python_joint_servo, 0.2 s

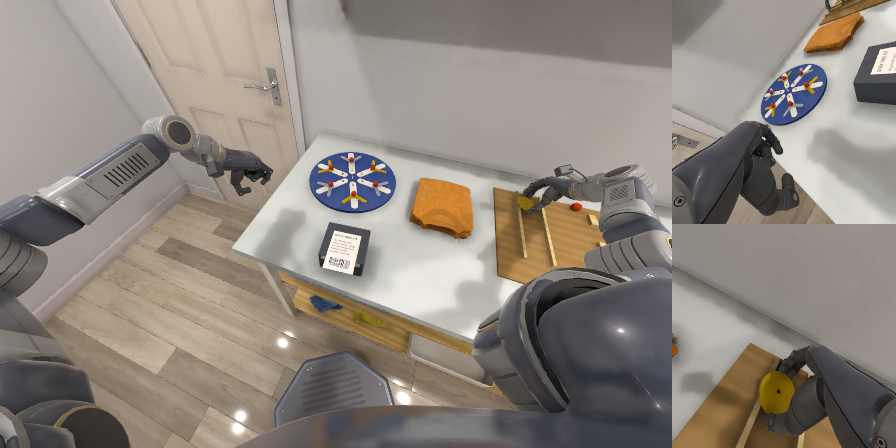R joints 72 77 -76 16 103 -53 -31, 462 -743 32, 12 19 -98, 83 -55 -1, 59, tips 15 7 125, 24 81 126, 7 80 125, -10 42 60, -21 40 54. L joints 34 87 -88 68 105 -58 -32, 604 107 132, 0 0 -100, -50 86 0, 18, tips 17 -24 106, 17 -70 108, 6 -44 74, -10 -40 66, -21 -39 60. Torso joints 578. Base. Head -12 53. Camera 107 -17 581, 59 -12 -80, -21 -98 0
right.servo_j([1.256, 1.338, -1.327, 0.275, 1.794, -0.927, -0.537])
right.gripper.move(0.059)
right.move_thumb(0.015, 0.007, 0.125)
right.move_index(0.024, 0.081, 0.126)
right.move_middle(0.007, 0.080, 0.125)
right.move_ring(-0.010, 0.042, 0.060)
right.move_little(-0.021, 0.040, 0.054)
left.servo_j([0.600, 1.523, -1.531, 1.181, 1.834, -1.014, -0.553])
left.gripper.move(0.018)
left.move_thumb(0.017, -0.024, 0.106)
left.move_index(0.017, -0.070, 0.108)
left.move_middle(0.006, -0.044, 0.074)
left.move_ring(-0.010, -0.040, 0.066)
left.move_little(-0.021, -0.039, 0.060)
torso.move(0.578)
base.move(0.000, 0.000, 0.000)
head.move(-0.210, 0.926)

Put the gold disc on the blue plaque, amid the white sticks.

right.servo_j([1.305, 1.353, -1.358, 0.396, 1.750, -0.920, -0.429])
right.gripper.move(0.044)
right.move_thumb(0.015, 0.012, 0.125)
right.move_index(0.024, 0.078, 0.126)
right.move_middle(0.007, 0.077, 0.125)
right.move_ring(-0.010, 0.041, 0.060)
left.servo_j([0.601, 1.523, -1.531, 1.182, 1.833, -1.014, -0.553])
left.move_thumb(0.017, -0.024, 0.107)
left.move_ring(-0.010, -0.040, 0.065)
